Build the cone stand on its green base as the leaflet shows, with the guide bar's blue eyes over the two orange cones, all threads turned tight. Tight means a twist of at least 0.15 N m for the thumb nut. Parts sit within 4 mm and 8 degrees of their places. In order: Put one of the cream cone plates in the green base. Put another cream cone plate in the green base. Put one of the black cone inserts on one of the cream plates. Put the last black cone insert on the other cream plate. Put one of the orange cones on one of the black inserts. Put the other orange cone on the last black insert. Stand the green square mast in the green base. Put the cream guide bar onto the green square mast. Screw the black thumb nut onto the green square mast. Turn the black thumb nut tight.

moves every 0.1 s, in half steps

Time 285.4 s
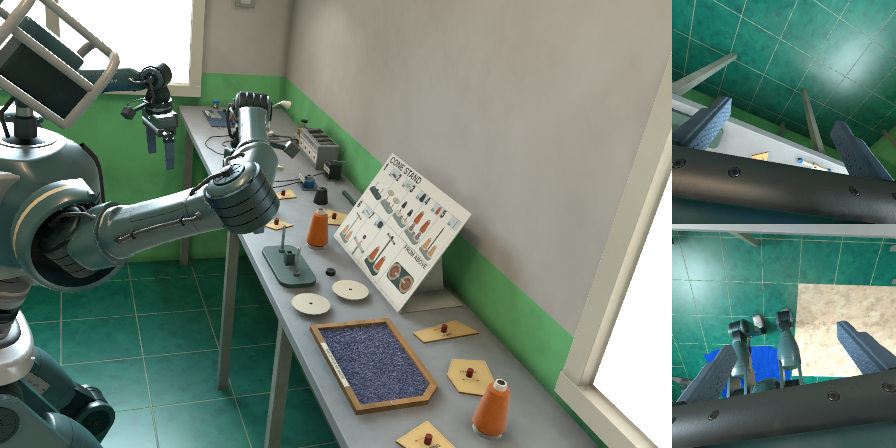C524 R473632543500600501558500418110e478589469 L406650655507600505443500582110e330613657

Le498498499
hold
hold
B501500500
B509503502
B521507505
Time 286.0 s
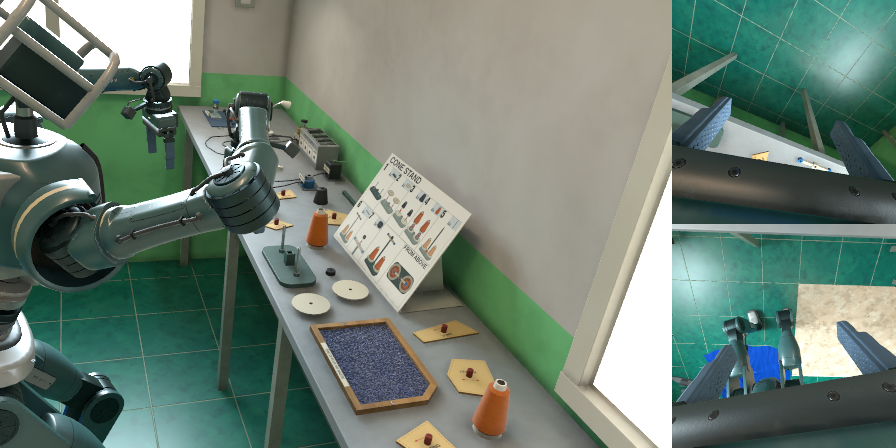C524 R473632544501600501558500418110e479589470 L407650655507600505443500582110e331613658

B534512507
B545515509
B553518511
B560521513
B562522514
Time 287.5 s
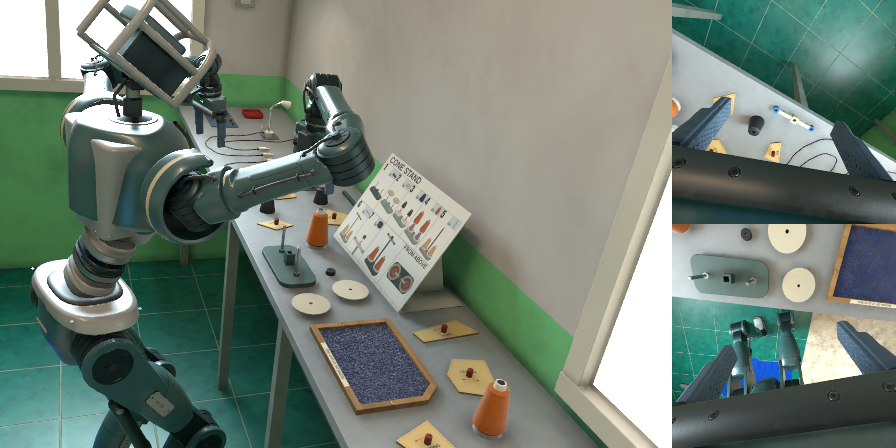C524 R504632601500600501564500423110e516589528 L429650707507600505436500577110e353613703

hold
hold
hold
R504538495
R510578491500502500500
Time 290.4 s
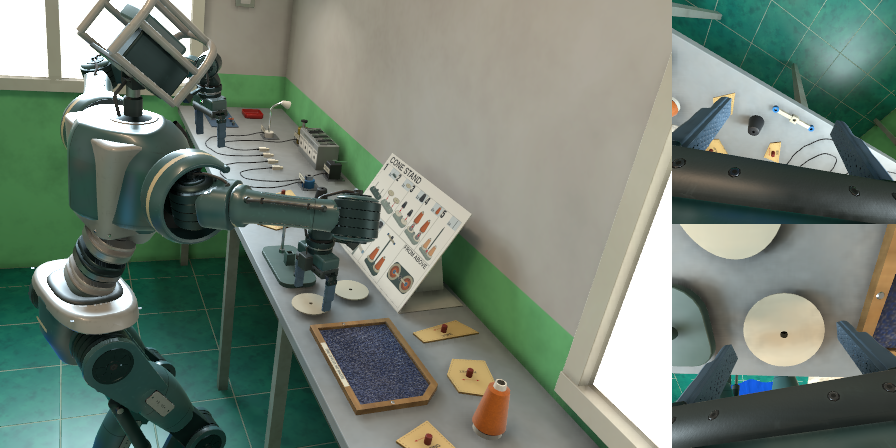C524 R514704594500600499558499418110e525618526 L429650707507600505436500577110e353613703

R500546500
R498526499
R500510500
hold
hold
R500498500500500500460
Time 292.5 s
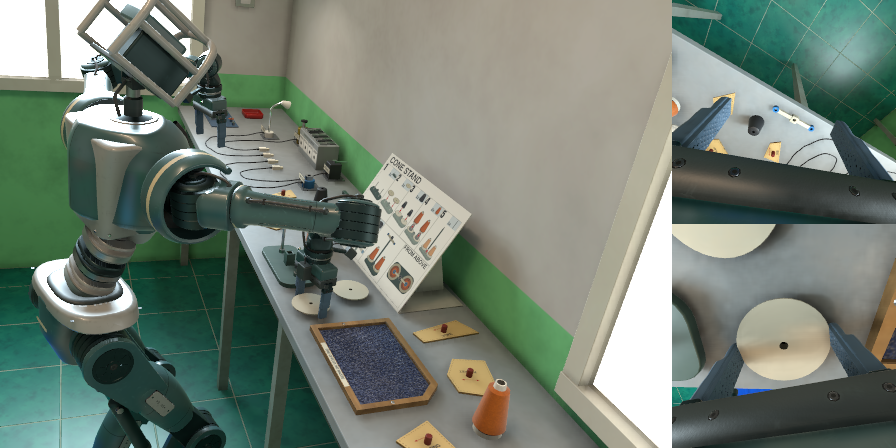C524 R514709594500600499558499418090e525621528 L429650707507600505436500577110e353613703

R501466503
R501430509500496500500
R502410527500486500500e496456505
R502410544500474500500
R503412557498470499500
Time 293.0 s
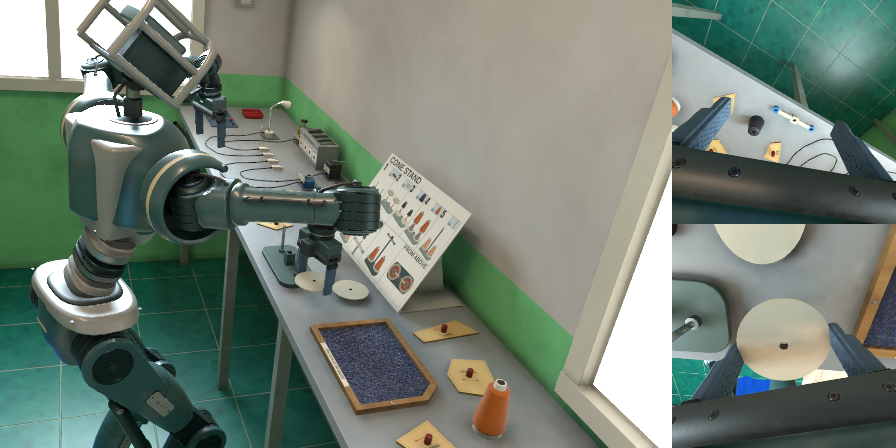C524 R514692599500600500565500424090e525613529 L429650707507600505436500577110e353613703

R503414562497468501500
R502422570499468502500
R503438579500470500500
R503472590500470500500
R503504596500470500500e493498592
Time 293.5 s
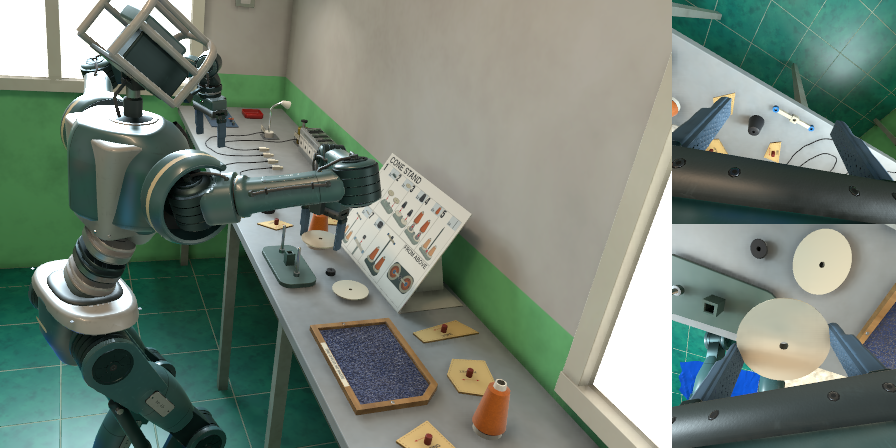C524 R514675615500600499582499443090e524606546 L429650707507600505436500577110e353613703

R503526585500472500500
R503530568502478501500
R501522539502488501500
hold
hold
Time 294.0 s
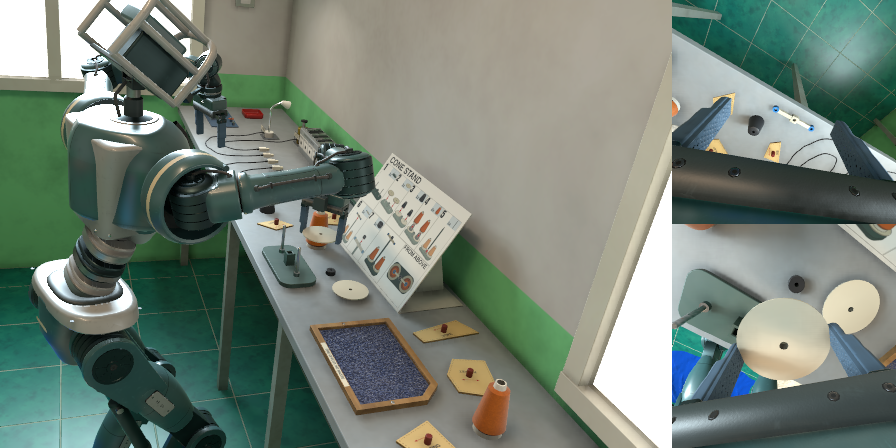C524 R515680632499600498591500460090e523609561 L429650707507600505436500577110e353613703

hold
hold
R482502486
R462502472
R452502464
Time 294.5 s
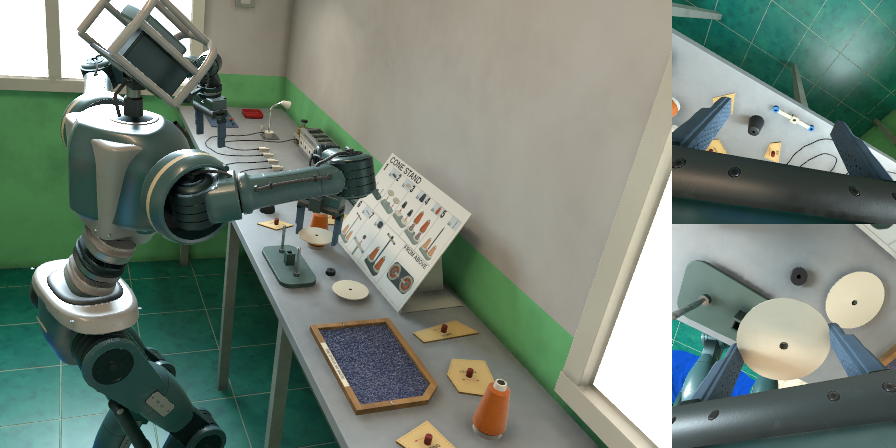C524 R513680630499600499591500459090e523609558 L429650707507600505436500577110e353613703

R453502466
R463506474
R475510481
R487514490
R493518495
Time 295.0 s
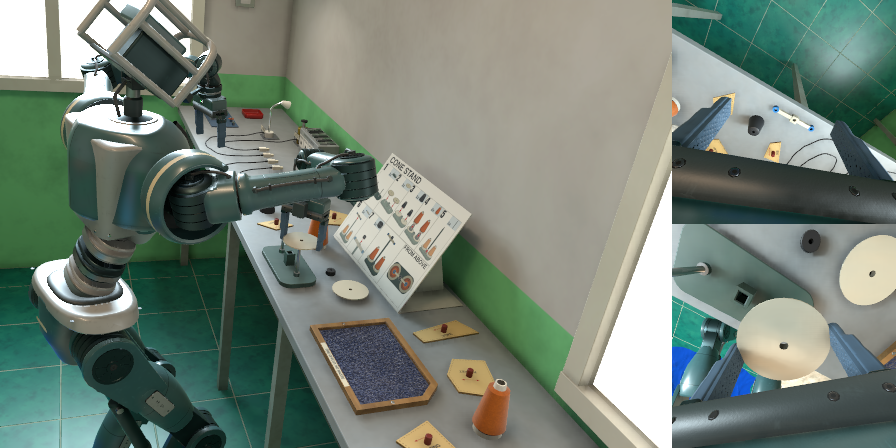C524 R503682624500600499591500459090e524609555 L429650707507600505436500577110e353613703

R498520499e499504508
R500520500
R500512500
hold
hold
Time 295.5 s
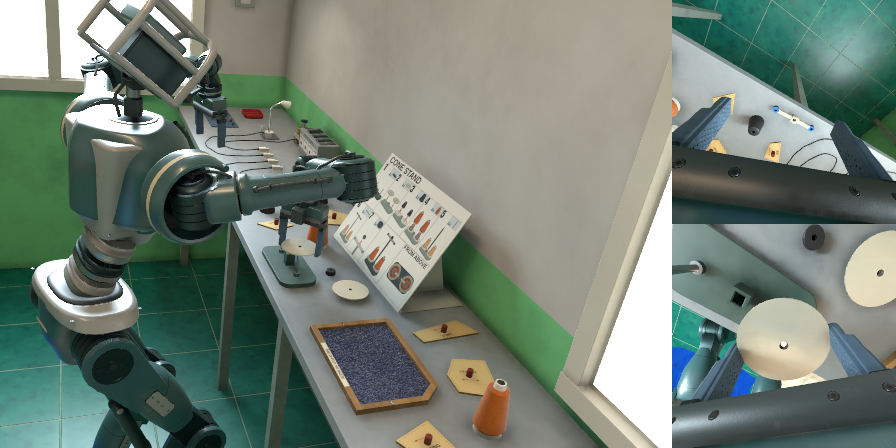C524 R503686623500600499591500459090e524610556 L429650707507600505436500577110e353613703

hold
R500524500
R500550500
R500564500
R500560500
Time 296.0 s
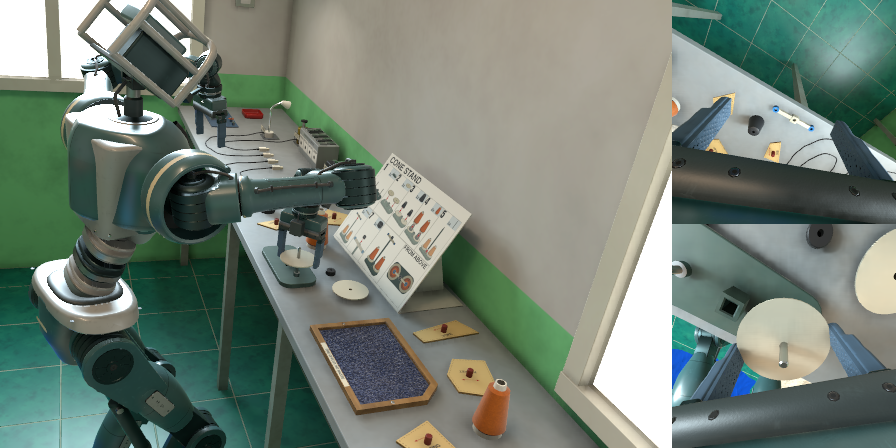C524 R503696624499600498591500459090e524614558 L429650707507600505436500577110e353613703

R500550500
R500538500
R500520500
hold
hold
R498504499500498500520
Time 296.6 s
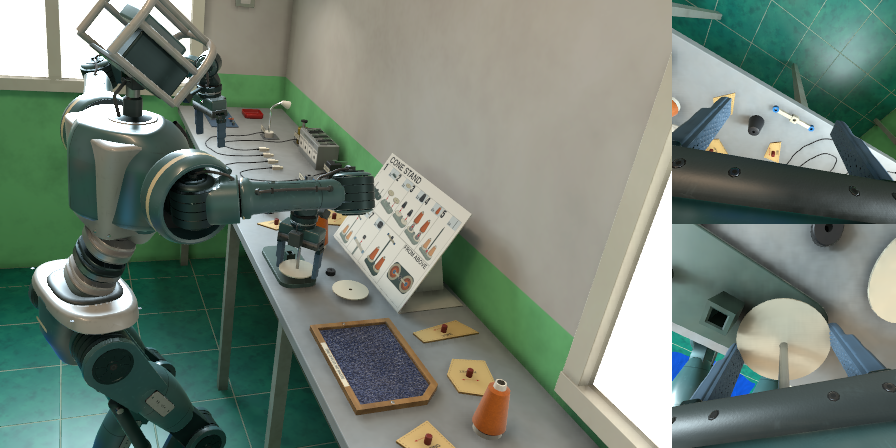C524 R503702624500600499591500459090e524618559 L429650707507600505436500577110e353613703

hold
R500504500
hold
hold
hold
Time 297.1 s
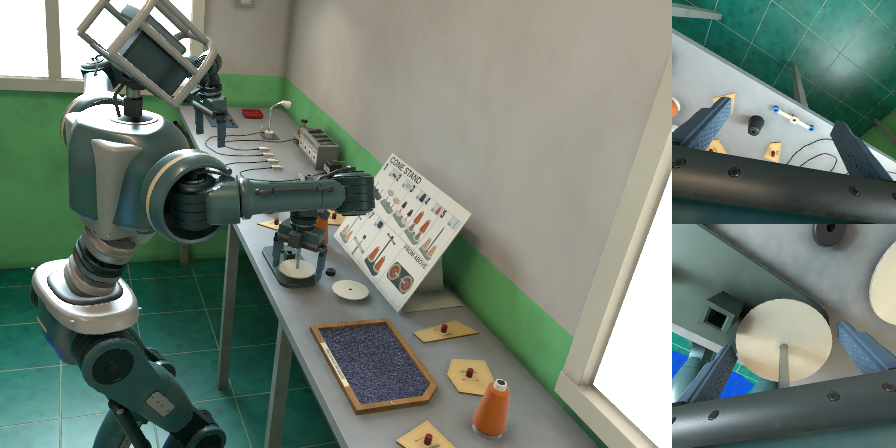C524 R503703624500600499592500460110e524619559 L429650707507600505436500577110e353613703

R500464500e499472493
R500426500
R502400501
R507400499500502500500
R533412494500506500500
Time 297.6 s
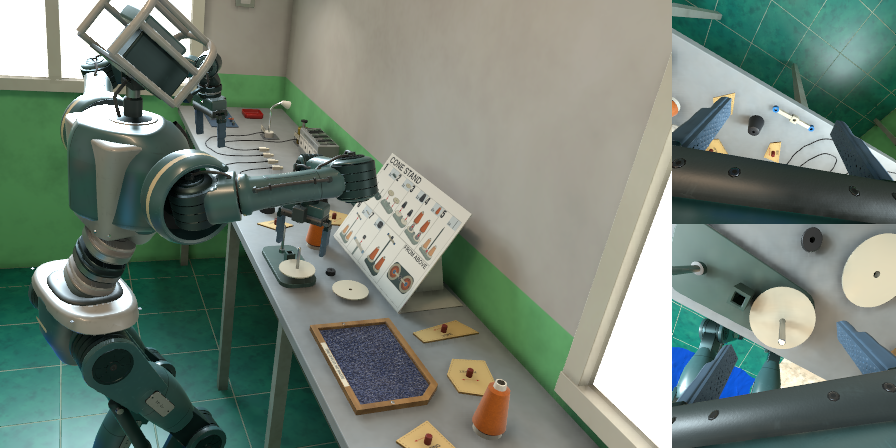C524 R504683623500600499591500459110e524609555 L429650707507600505436500577110e353613703

R561428488500512500500
R585456482500516500500
R592486481500516500500
R587528483500516500500e505512476
R575560485501516498500e506524490
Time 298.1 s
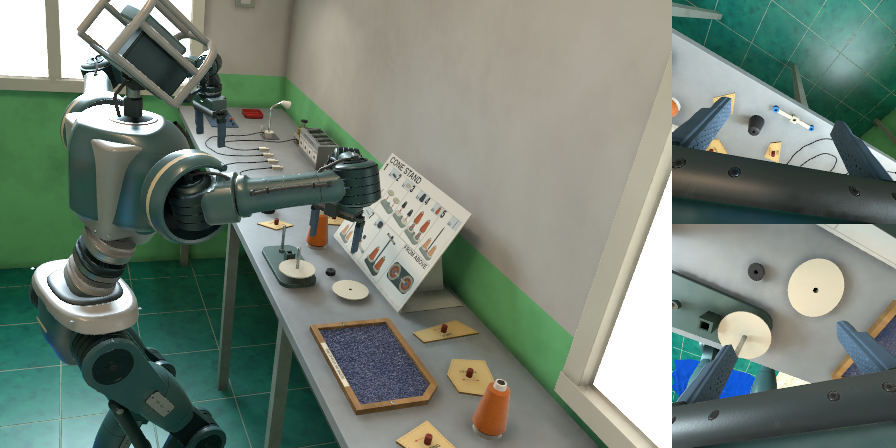C524 R523677619499600500586501448110e525608546 L429650707507600505436500577110e353613703

R564580487501516498500
R555584487501516498500
R548576489501514498500
R538564491501512498500
R521538496500508500500
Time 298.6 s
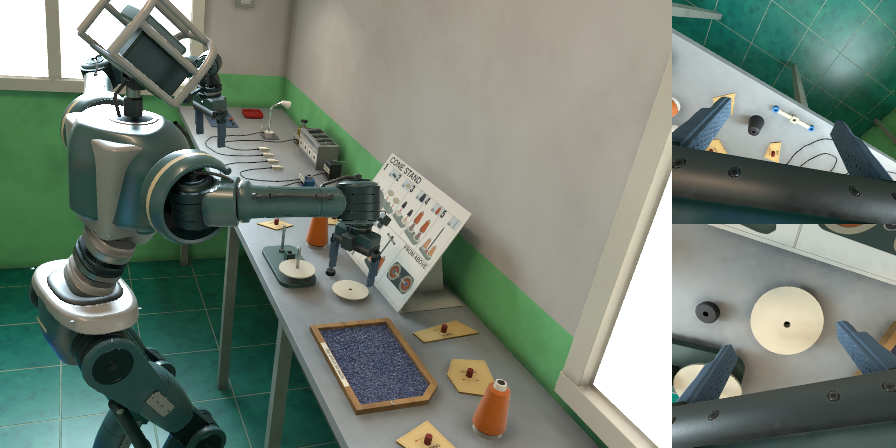C524 R537696616500600500578500437110e526618546 L429650707507600505436500577110e353613703

R507512499
hold
R500498500
R500504500
R502524501
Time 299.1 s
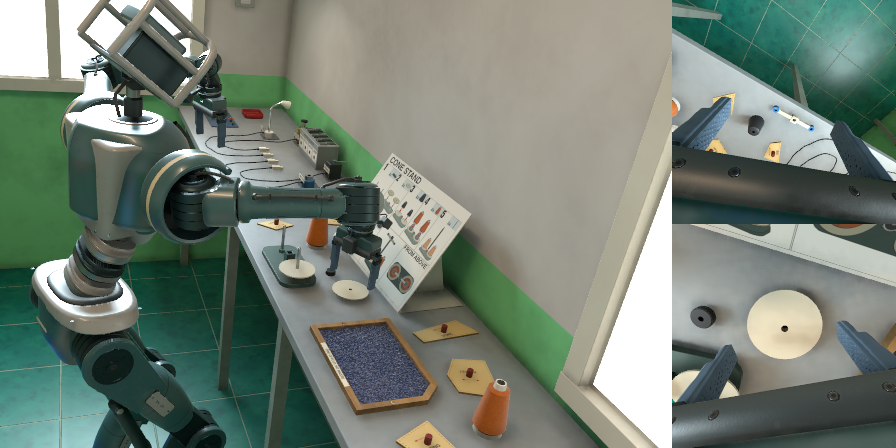C524 R538699616500600500577500436110e526619546 L429650707507600505436500577110e353613703

R502546501501498498500
R502550501
R501540498
R501522498
R500508500
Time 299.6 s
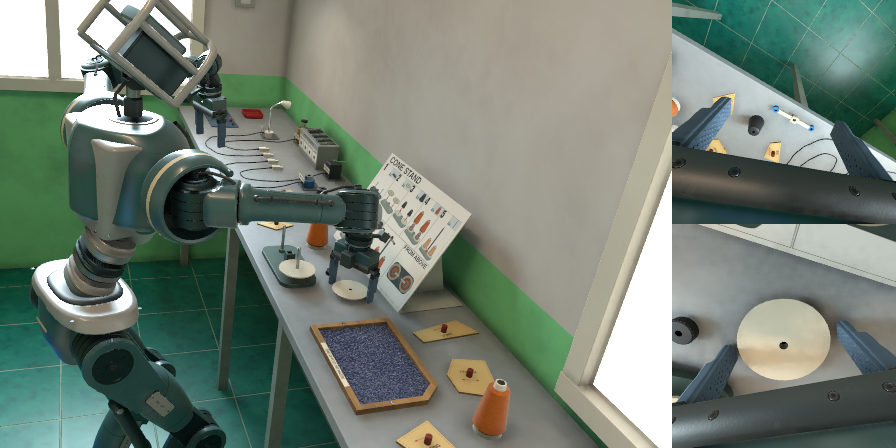C524 R538708616501600500578499437110e527623548 L429650707507600505436500577110e353613703

hold
hold
R500500500500500500460
R500500500500500500460
R500500500500500500460
R498500499500500500460
